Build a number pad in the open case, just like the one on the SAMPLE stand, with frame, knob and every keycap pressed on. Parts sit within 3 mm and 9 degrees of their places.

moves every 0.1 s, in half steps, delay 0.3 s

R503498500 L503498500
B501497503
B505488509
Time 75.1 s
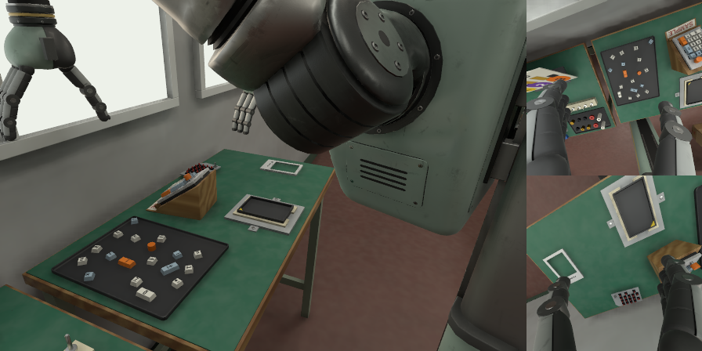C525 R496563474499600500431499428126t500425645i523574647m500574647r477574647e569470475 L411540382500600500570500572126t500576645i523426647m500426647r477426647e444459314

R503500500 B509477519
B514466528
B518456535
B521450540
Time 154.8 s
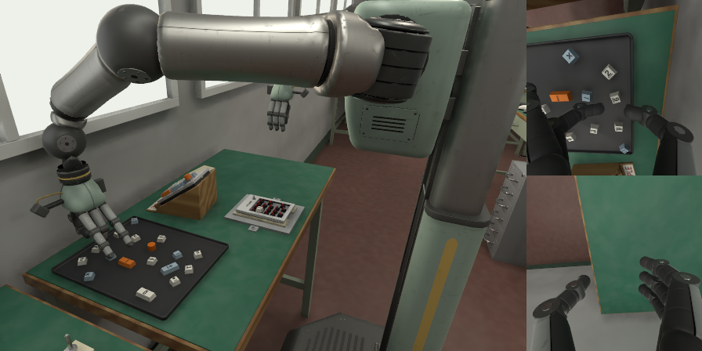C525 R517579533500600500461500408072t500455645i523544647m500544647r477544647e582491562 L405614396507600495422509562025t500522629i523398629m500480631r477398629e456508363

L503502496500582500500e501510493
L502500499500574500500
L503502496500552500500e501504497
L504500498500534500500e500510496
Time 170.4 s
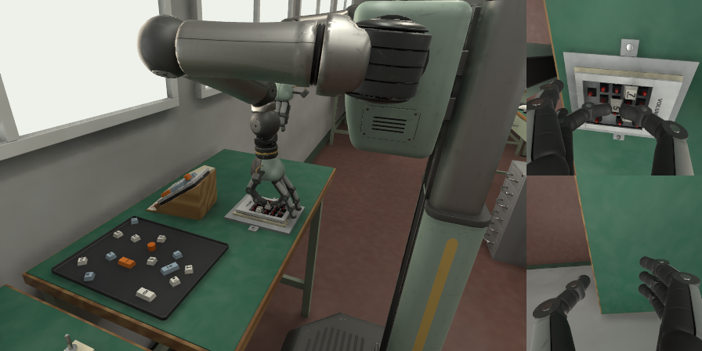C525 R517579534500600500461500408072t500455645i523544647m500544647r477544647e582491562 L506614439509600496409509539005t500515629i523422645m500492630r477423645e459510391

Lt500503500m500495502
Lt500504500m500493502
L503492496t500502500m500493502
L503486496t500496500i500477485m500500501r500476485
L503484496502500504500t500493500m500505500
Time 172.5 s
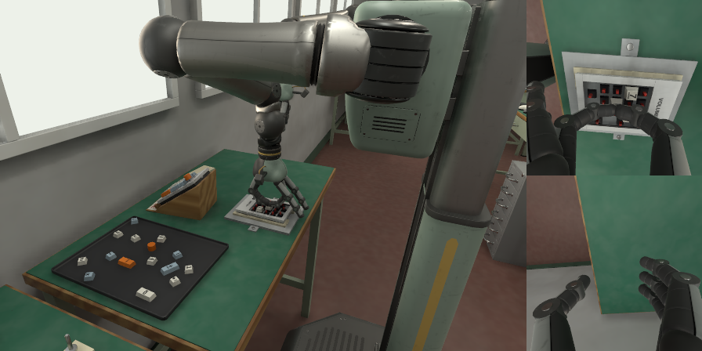C525 R517579534500600500461500408072t500455645i523544647m500544647r477544647e582491562 L507614439505600498408505539000t500509628i523405635m500495630r477404635e459510392

Li500507504r500507504
L499510494i500505503
L484498486499498498500t500501501i500498499m500501500r500498499
L461484475499492498500t500508502i500489493m500491501r500490494
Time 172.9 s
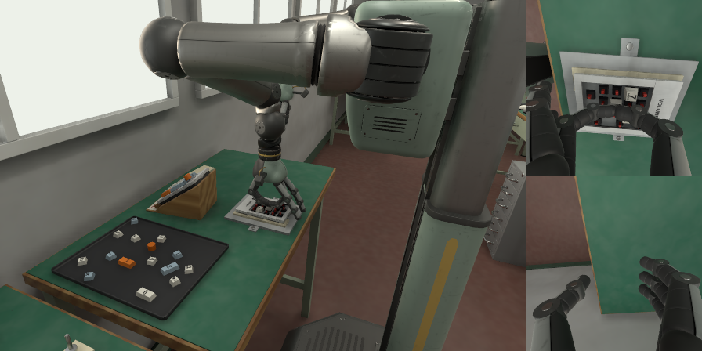C525 R517579534500600500461500408072t500455645i523544647m500544647r477544647e582491562 L507615439504600499408505539000t500509626i523412640m500496629r477412639e459511392

L429476459499476498500t500513503i500485490m500485501r500483488e484468417
L404472445500458500500t500511501i500486490m500485501
L391480437500450500500i500491493
L391488437499452498500r500496497
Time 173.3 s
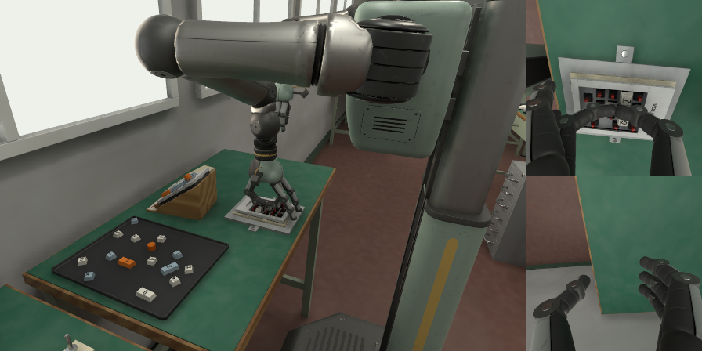C525 R517579534500600500461500408072t500455645i523544647m500544647r477544647e582491562 L504614438505600498408505538000t500510628i523414641m500495630r477414641e458509387

L388492439499450498500t500502500
L388496439500450500500
L392498439500452500500
L392500439500450500500e515500439
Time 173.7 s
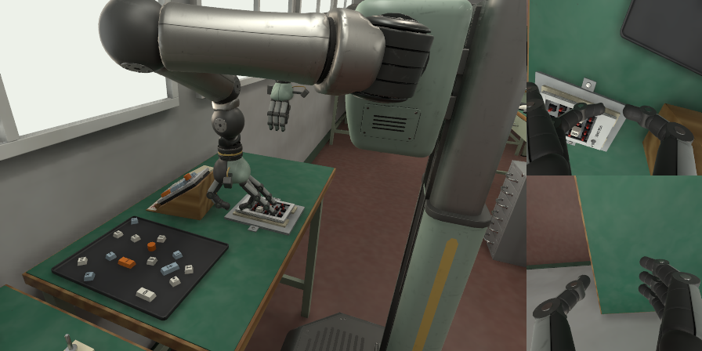C525 R517579533500600500461500408072t500455645i523544647m500544647r477544647e582490562 L480609425507600500400507504023t500521629i523398630m500480631r477399630e456505363

L390502440500450500500e513500454
L391504442502452499500e511504463
L390506440502450499500
L391510442501450502500
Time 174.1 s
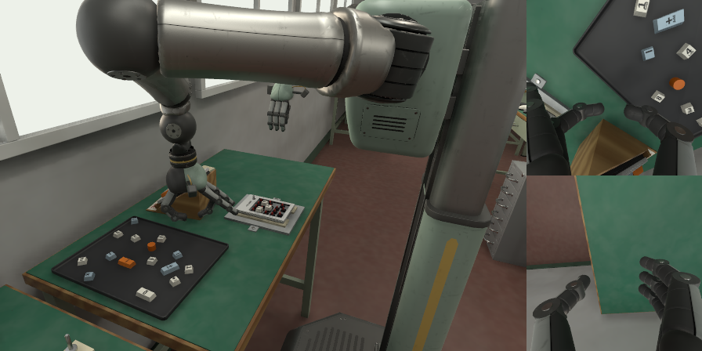C525 R517579533500600500461500408072t500455645i523544647m500544647r477544647e582491562 L455609412507600502406508467025t500522629i523398630m500479631r477398629e459505345

L400514446501454502500
L414516453500462500500
L441518466500472500500
L466516481501482502500
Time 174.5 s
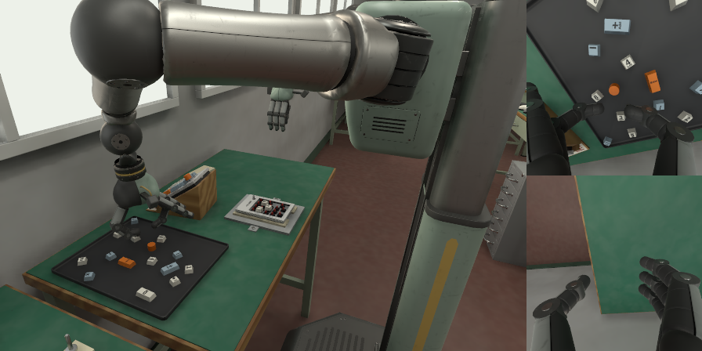C525 R517579533500600500461500408072t500455645i523544647m500544647r477544647e582491562 L431611399507600506425509435025t500522629i523398630m500479631r477398629e461507339

L487510491499492503500
L496502497
hold
hold
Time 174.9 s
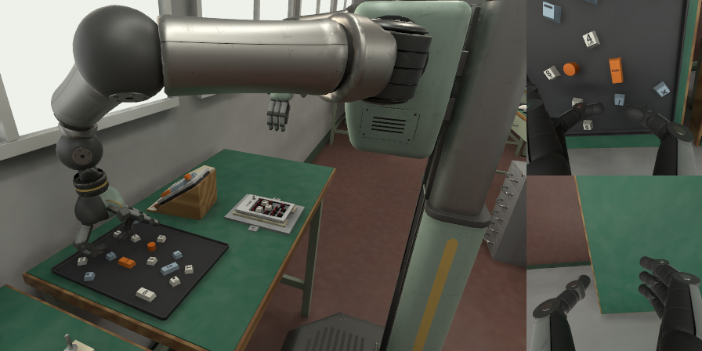C525 R517579533500600500461500408072t500455645i523544647m500544647r477544647e582491562 L417615391506600507441510419025t500522629i523398630m500479631r477398629e461510340

hold
hold
L503498501
hold
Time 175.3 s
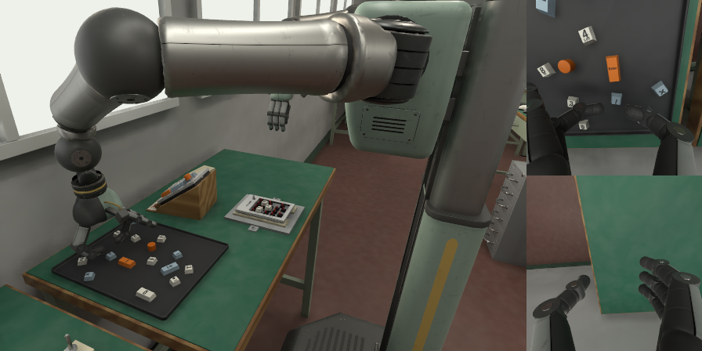C525 R517579533500600500461500408072t500455645i523544647m500544647r477544647e582491562 L416616391505600507442509419025t500522629i523398630m500479631r477398629e460510340

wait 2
L503512501
L503526501500498500500t500497500m500502500
L503524501t500494500m500505500
L502514499m500505500
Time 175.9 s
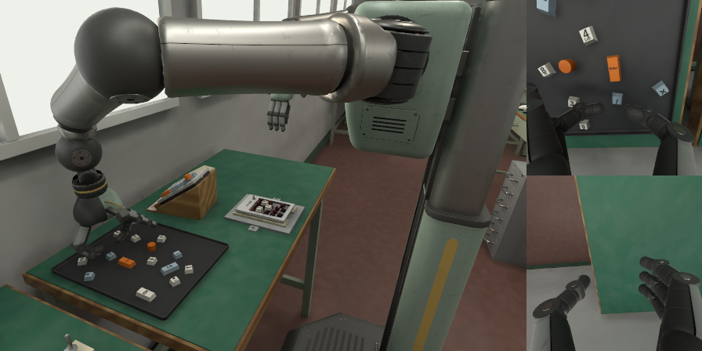C525 R517579533500600500461500408072t500455645i523544647m500544647r477544647e582491562 L416616391505600507442509419025t500522629i523398630m500479631r477398629e460510340

L502506499m500505500
Lt500497500m500505500
Lt500497500m500505500
Lt500497500m500505500
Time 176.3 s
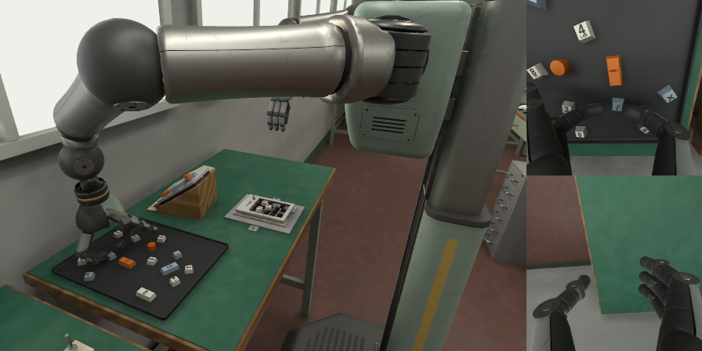C525 R517579533500600500461500408072t500455645i523544647m500544647r477544647e582491562 L416620392505600507443509418018t500518629i523398630m500483631r477398629e460513341

Lt500496500m500505500
Lt500500499m500501499
Lt500499498i500501501m500504497r500502502
Lt500498497i500504503m500506496r500506505
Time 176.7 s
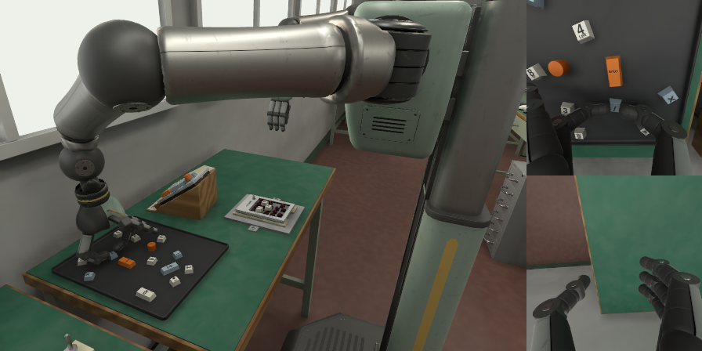C525 R517579533500600500461500408072t500455645i523544647m500544647r477544647e582491562 L416621392505600507443509418010t500515629i523398630m500488631r477398629e460513342

Lt500496498i500506505
L502498499t500496498i500507505m500506497r500506505
L504492498i500506505r500506505
L512480497i500507505r500507505
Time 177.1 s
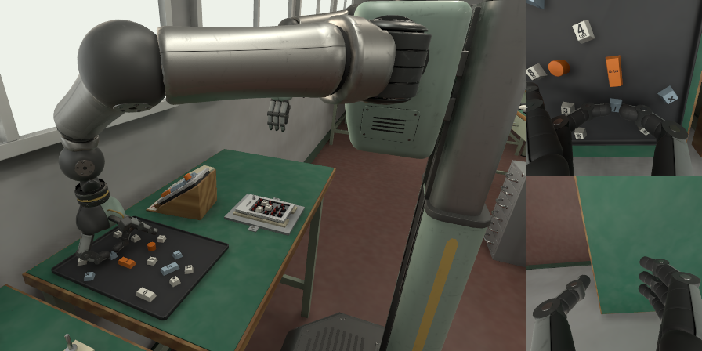C525 R517579533500600500461500408072t500455645i523544647m500544647r477544647e582491562 L416621392505600507443509418009t500515629i523400632m500489630r477401632e460513342

L527466491i500507504r500507505e510476480
L563458487500498500500i500506504
L598454486500494500500i500507504r500505503
L616460492500492500500i500507504
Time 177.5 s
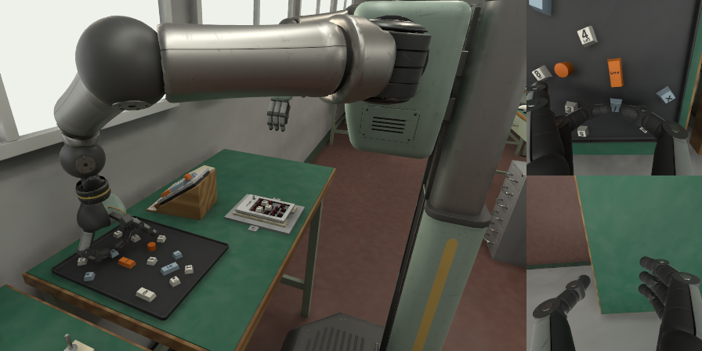C525 R517579533500600500461500408072t500455645i523544647m500544647r477544647e582491562 L418618391505600507443509418009t500515629i523408638m500489630r477408638e460512340

L619468502500494500500
L621478514500494500500i500505502r500504502e520496468
L620484526501492497500i500504502e509494487
L617486538501492497500
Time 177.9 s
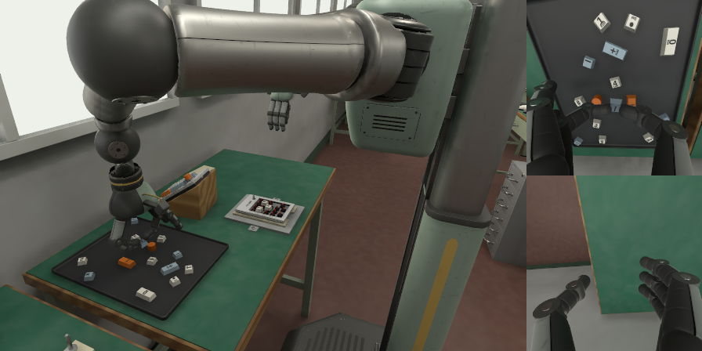C525 R517579533500600500461500408072t500455645i523544647m500544647r477544647e582490562 L439609389504600507446508416009t500515629i523416642m500489630r477414641e467508327

L611488550499494498500i500503501r500503502
L607494563499494498500
L597496575500494500500e456500584
L590500587500494500500r500500499e452502611
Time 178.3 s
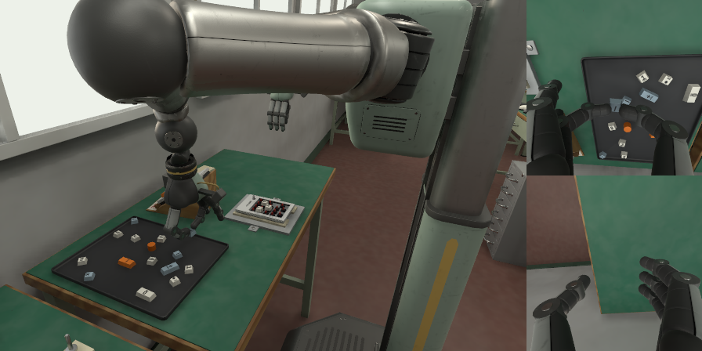C525 R517579533500600500461500408072t500455645i523544647m500544647r477544647e582490562 L464605396504600508451509413009t500515629i523421644m500489630r477417643e469507322

L579502597500492500500e455504631
L568504602502492499500e468506638
L558506605502494499500r500503501
L545510601500494500500
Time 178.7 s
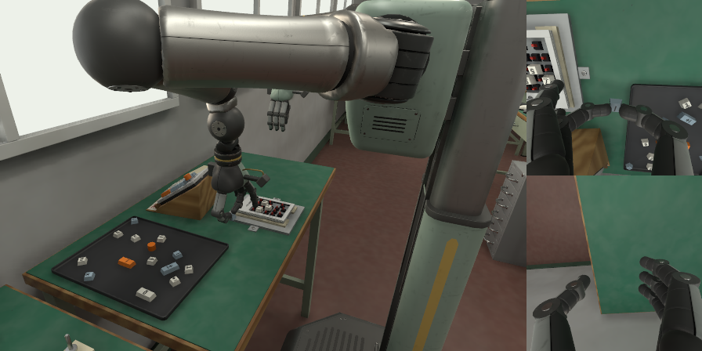C525 R517579533500600500461500408072t500455645i523544647m500544647r477544647e582491562 L484605414504600507455508411009t500515629i523423645m500489630r477419644e460507341

L532514589500494500500
L520516564502496499500
L509514536
L503508514
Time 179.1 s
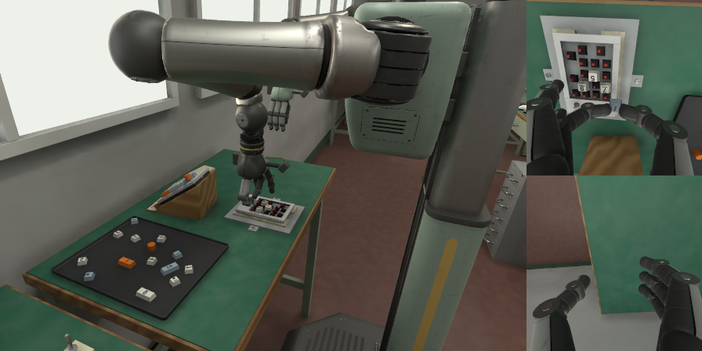C525 R517579534500600500461500408072t500455645i523544647m500544647r477544647e582491562 L496607436503600507460508409009t500515629i523423645m500489630r477421644e456509371

hold
hold
hold
hold
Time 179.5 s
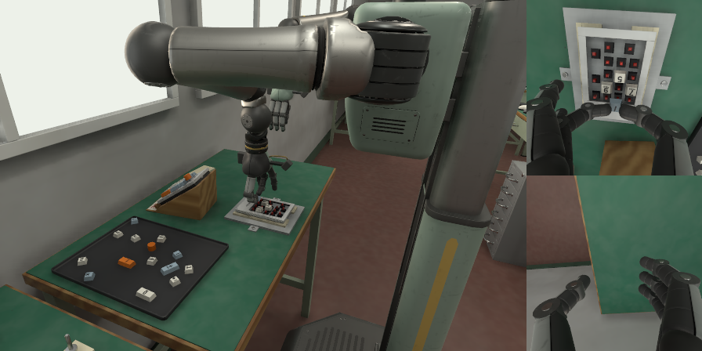C525 R517579533500600500461500408072t500455645i523544647m500544647r477544647e582491562 L498610444504600508461508408009t500515629i523423645m500489630r477422645e457513382

hold
hold
L500498496
hold
L501498497500498500500
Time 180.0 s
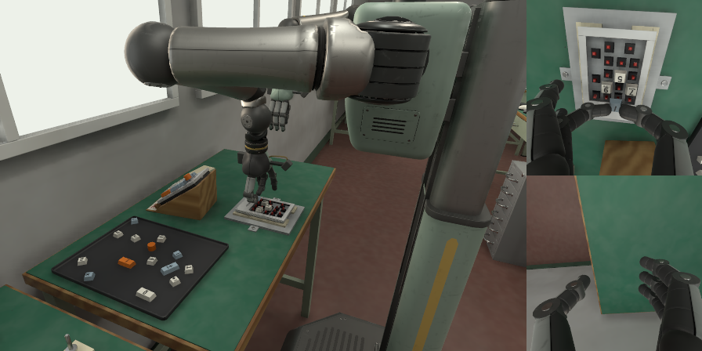C525 R517579534500600500461500408072t500455645i523544647m500544647r477544647e582491562 L498610444504600508461509408009t500515629i523423645m500489630r477422645e457513382

hold
hold
L498510496
L496520497
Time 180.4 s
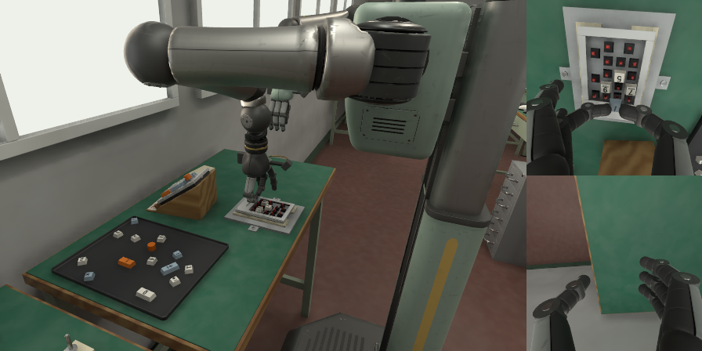C525 R517579534500600500461500408072t500455645i523544647m500544647r477544647e582491562 L497610444504600508462509408009t500515629i523423645m500489630r477422645e457513382

L496520497
L501514497t500497498m500505498e501506502
L503508496t500499499m500502499e502502504
L501504497t500501500m500499500e501500502
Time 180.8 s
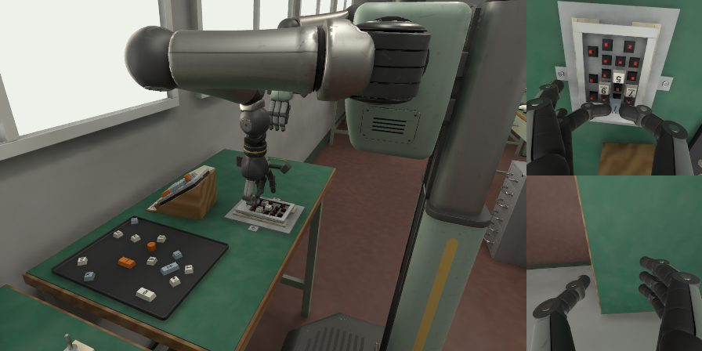C525 R517579534500600500461500408072t500455645i523544647m500544647r477544647e582491562 L497613444504600508462509408009t500515629i523423645m500489630r477422645e457514382

hold
Lt500502500m500498500
Lt500503500i500493497m500496500r500493497
L502496499t500502500i500487493r500485492
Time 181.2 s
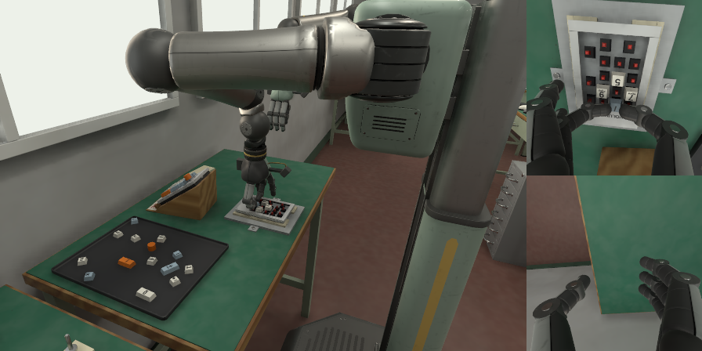C525 R517579534500600500461500408072t500455645i523544647m500544647r477544647e582491562 L497614443504600508462508408009t500516629i523423645m500489630r477422645e457515382

L502490499t500501500i500486492r500484490
L501484497t500497500i500480487m500502500r500482487
L502482499496500502500t500494500m500505500
L504486500493500504500
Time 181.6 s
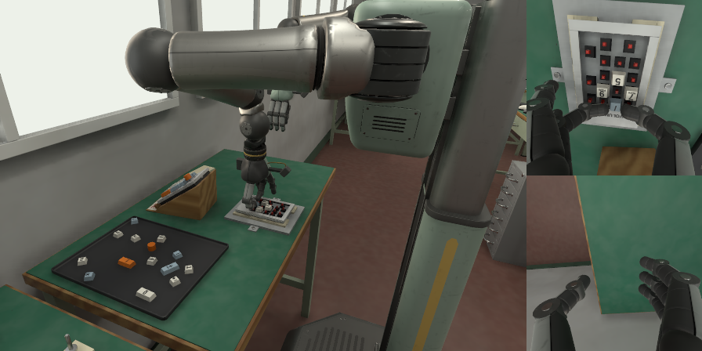C525 R517579534500600500461500408072t500455645i523544647m500544647r477544647e582491562 L497614444504600508462509408015t500518629i523415641m500485630r477412640e457515382

Lt500495500m500505500
L502496499t500496500m500505500
L501498497t500497500m500505500
Lt500496500m500505500
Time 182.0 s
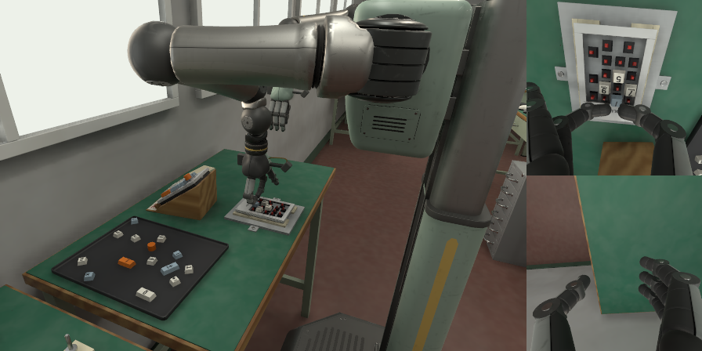C525 R517579534500600500461500408072t500455645i523544647m500544647r477544647e582491562 L497611444502600505462505408006t500513629i523399631m500489630r477398630e457512384

Lt500496500
Lt500495500
Lt500498498i500499499m500504498r500501501
L504500498t500498498i500502501r500505504
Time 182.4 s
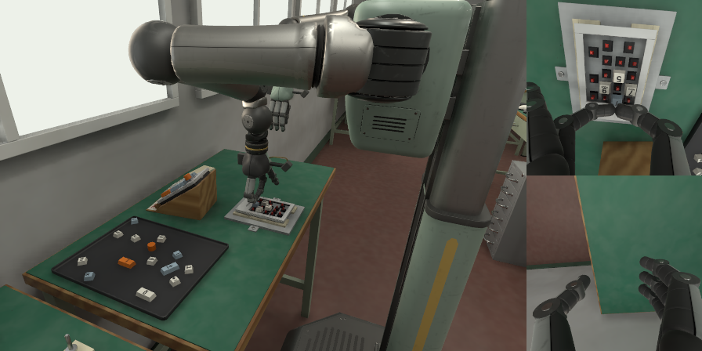C525 R517579533500600500461500408072t500455645i523544647m500544647r477544647e582491562 L497611444502600505462505408000t500510629i523399631m500494631r477398629e457512385

Li500503502m500505497r500506505
Li500503502r500506505
L502498499r500505504
Li500498499r500506504
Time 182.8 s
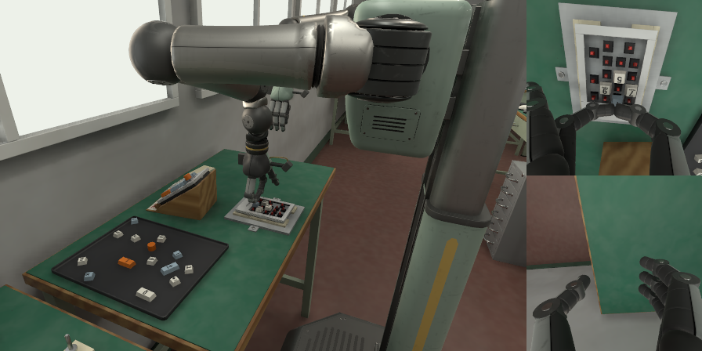C525 R517579534500600500461500408072t500455645i523544647m500544647r477544647e582491562 L497611444502600505462505408000t500509629i523402633m500495631r477400631e457512385

L499502498m500504498
L499508498r500503502
L501512497t500499498
L501514497i500501500m500503498
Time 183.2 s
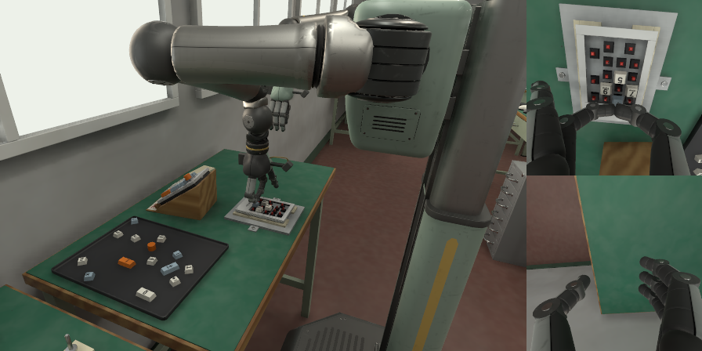C525 R517579534500600500461500408072t500455645i523544647m500544647r477544647e582491562 L498611444502600505462505408000t500509629i523406637m500495631r477407637e457512386

L501516497
L503516496i500502501
L503518496t500497499i500505503m500506497r500502501
Li500507504r500506504
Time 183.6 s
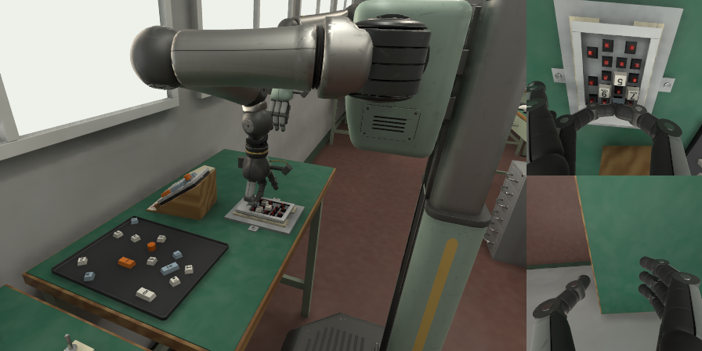C525 R517579534500600500461500408072t500455645i523544647m500544647r477544647e582491562 L497614444502600505462505408000t500509628i523405636m500495630r477409638e457514386

Li500507504r500507504
Lt500496501i500507504m500507499r500507504
Li500505503r500507504
Li500505503r500506503
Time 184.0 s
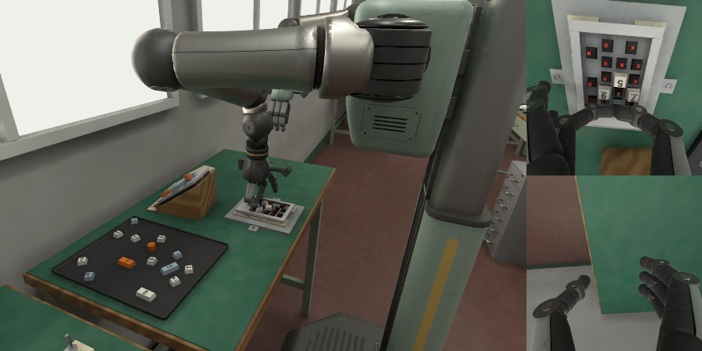C525 R517579534500600500461500408072t500455645i523544647m500544647r477544647e582491562 L497615444502600505462505408000t500509626i523411639m500495628r477412640e457515386

Li500505503r500505502
L500512496i500504502
L493498486t500500501i500498499m500502499r500496498
L479484470500502500500t500508502i500488493m500493501r500484491
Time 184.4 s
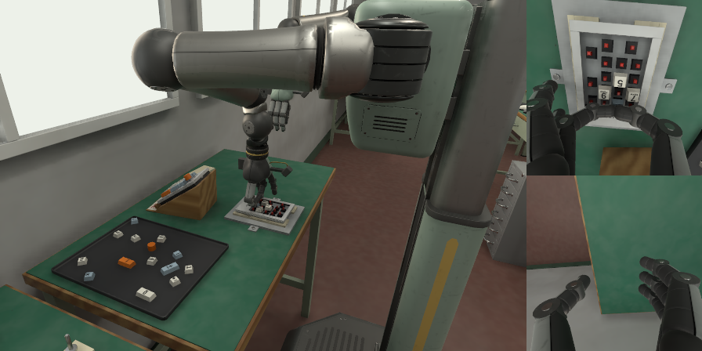C525 R517579533500600500461500408072t500455645i523544647m500544647r477544647e582491562 L497615444502600505462505408000t500508626i523417642m500495629r477420644e457515386

L456474446502510499500t500513502i500482489m500486501r500482490
L435470423502520499500t500513502i500484489m500486501r500483489e492468388
Re497498499 L430480412502524499500t500509501i500489492r500488491e499470380
L426488409501524497500i500494495e510480379
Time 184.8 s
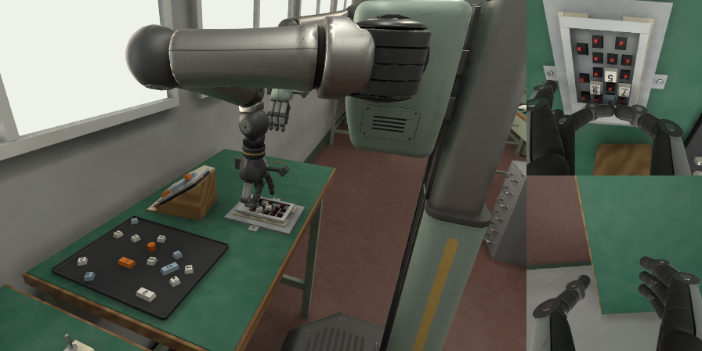C525 R517579534500600500461500408072t500455645i523544647m500544647r477544647e582491562 L494613440502600505460505409001t500511628i523412640m500492630r477413640e457514382

L424494413501524497500m500498500e518488387
L424502413502524499500t500501500e525492396
L424506413502524499500i500498498
L427510411500524500500
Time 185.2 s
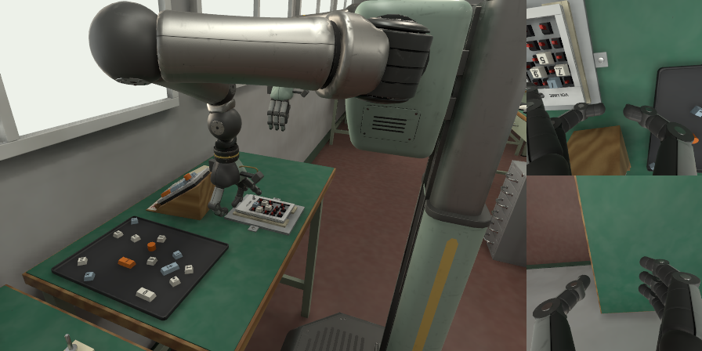C525 R517578533500600500461500408072t500455645i523544647m500544647r477544647e582490562 L478609422504600506445507417023t500521629i523398630m500480631r477398630e457508357

L431514418500524500500
L441518431500522500500
L457522450500516500500
L477522471500510500500
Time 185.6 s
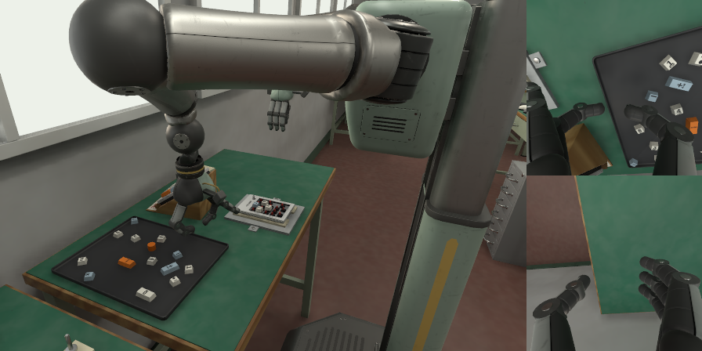C525 R517579533500600500461500408072t500455645i523544647m500544647r477544647e582490562 L462611403506600506431508428025t500522629i523399631m500480631r477398629e463507335

L492512488
L498504496
hold
hold
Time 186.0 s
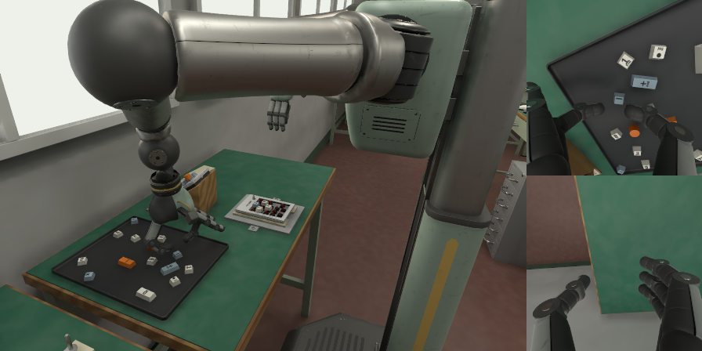C525 R517579533500600500461500408072t500455645i523544647m500544647r477544647e582490562 L453615394507600506424509436025t500522629i523399631m500480631r477398629e466509327

L502512499
L502524499t500498500i500498498m500502500
L501524497t500494500m500505500e495504513
L499514498e495500507
L500504500m500505500
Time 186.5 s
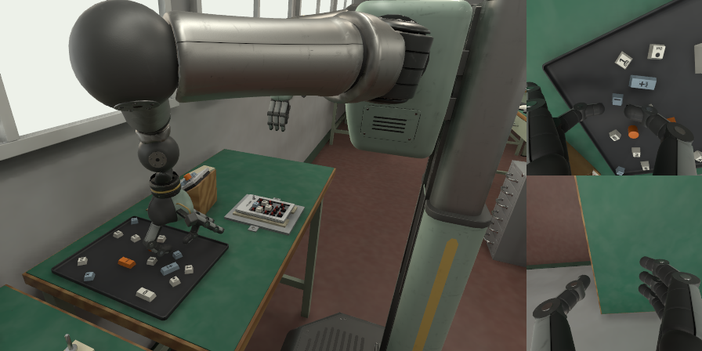C525 R517579533500600500461500408072t500455645i523544647m500544647r477544647e582490562 L453617394506600506424509436025t500522629i523399631m500480631r477398629e466510327

Lt500497500m500505500
Lt500497500m500505500
L502500499t500497500m500505500
Lt500496500m500505500
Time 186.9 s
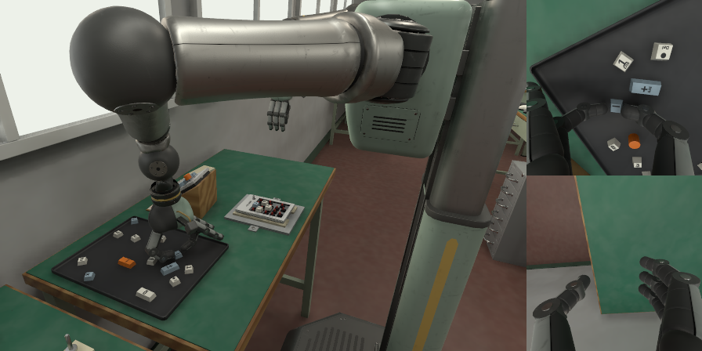C525 R517579533500600500461500408072t500455645i523544647m500544647r477544647e582490562 L453621393507600506424509436015t500517629i523400631m500484631r477398629e466511329

Lt500500499m500502499
L502500499t500498498i500500499m500505497r500502501
Lt500497497i500504503m500506496r500506505
Li500506505r500508507
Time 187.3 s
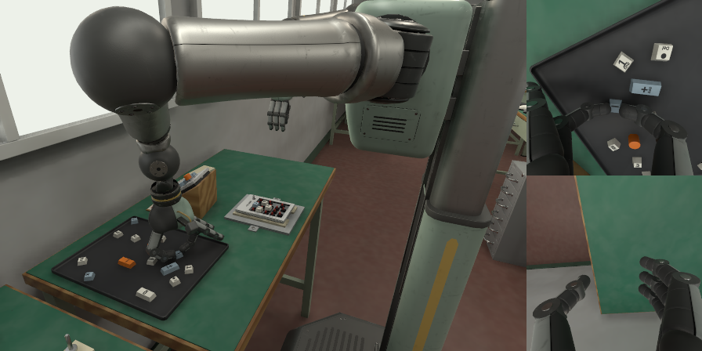C525 R517579533500600500461500408072t500455645i523544647m500544647r477544647e582490562 L453620393506600506424508436009t500515630i523400631m500488632r477398629e466511328

L502498499t500495498i500506504m500507497r500507505
L502494499i500504503r500505504
L504482503500504500500i500503502
L508470507500512500500i500505503r500505503
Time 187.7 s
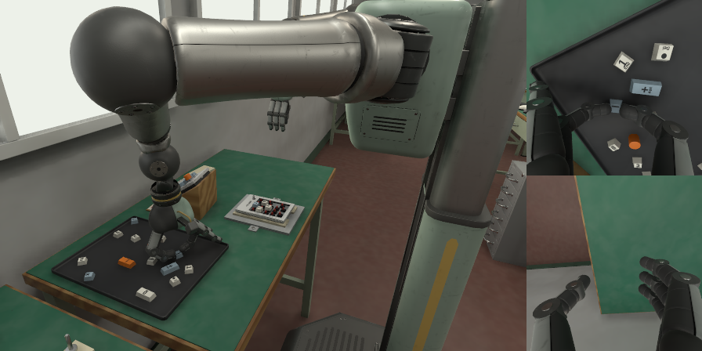C525 R517579533500600500461500408072t500455645i523544647m500544647r477544647e582490562 L453621394506600506424509436009t500516629i523406637m500489631r477405636e466511328

L523458524500540500500i500503502m500507496r500503502
L537450544500570500500i500503502r500503502
L547456559500584500500i500503502r500503502e474468562
L554468565499586498500i500502501r500502501e472472578
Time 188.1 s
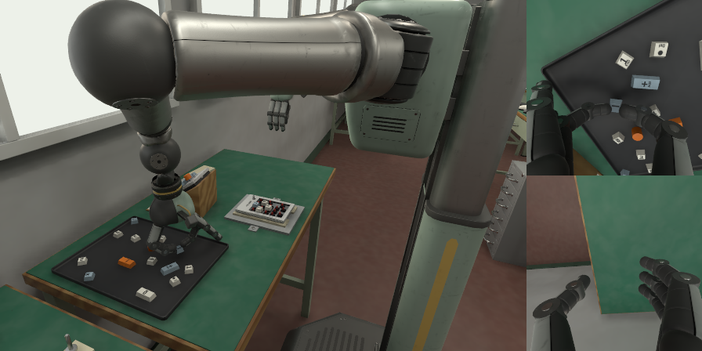C525 R517579533500600500461500408072t500455645i523544647m500544647r477544647e582490562 L454616395507600505419508442009t500515630i523412640m500489631r477411640e466509328

L556478564497584499500e473476585
L554482565500584500500e478478591
L557486566499586498500i500502501r500502501
L557488566499586498500
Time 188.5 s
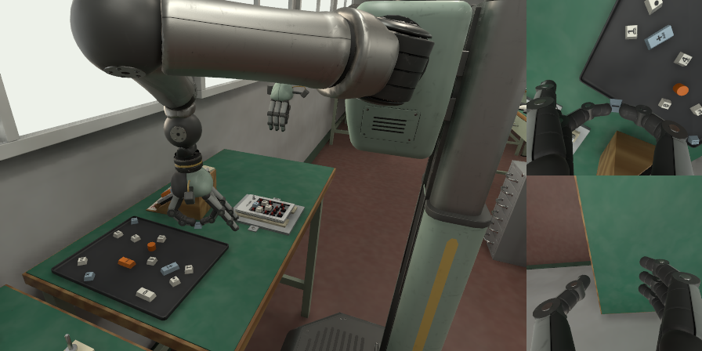C525 R517579533500600500461500408072t500455645i523544647m500544647r477544647e582491562 L464608408509600500400509500009t500516630i523414642m500489631r477414642e461503340

L558492568500584500500
L558496568500584500500i500502501r500502501
L558498568500586500500e507486610
L557500566502586499500e516484606
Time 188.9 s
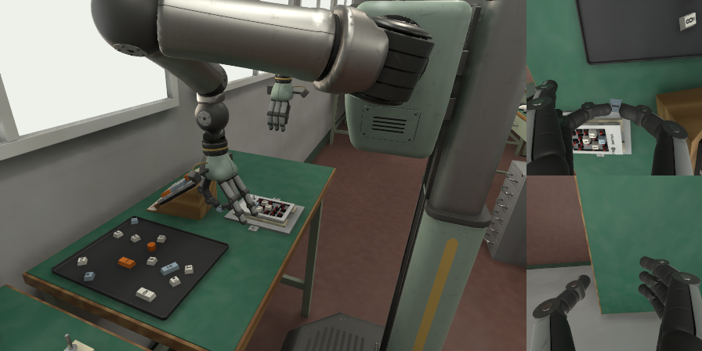C525 R517579533500600500461500408072t500455645i523544647m500544647r477544647e582491562 L477605422507600494421509561009t500516630i523416643m500489631r477416642e457499361

L557504566502584499500i500502501r500502501
L556508564499582498500
L551510558500578500500
L546514549500570500500
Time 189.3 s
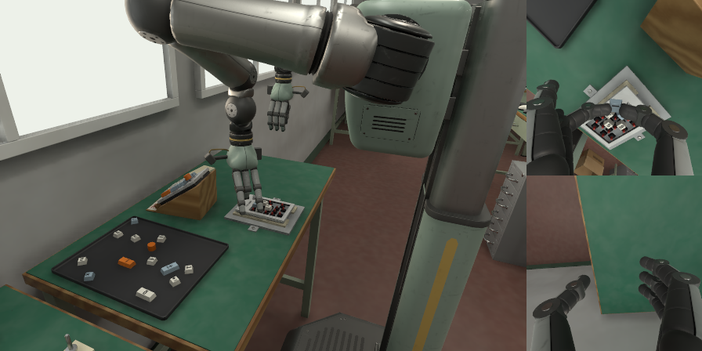C525 R517579534500600500461500408072t500455645i523544647m500544647r477544647e582490562 L489605437502600492474509596009t500516630i523417643m500489631r477417643e458496385

L532516533502550499500
L518516518502532499500
L505510506502516499500
hold
